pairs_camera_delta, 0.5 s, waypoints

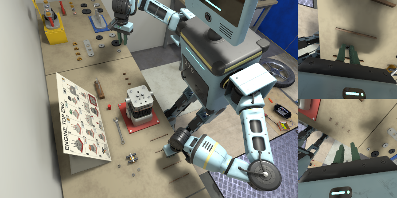R -150 -328 1016, -8 59 80, -93 -34 16, 21. L 117 291 923, -9 59 80, -91 28 -30, 14. Base. Camera 920, 8 -59 -81

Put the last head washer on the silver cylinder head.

R: position x=+0 y=+0 z=-1 rotation rx=-0.7 ry=-0.1 rz=+0.2 | L: position x=-17 y=-95 z=-58 rotation rx=+0.9 ry=-5.8 rz=-8.1 grip=-14 | base forward=+0 left=+0 turn_left=+0.0
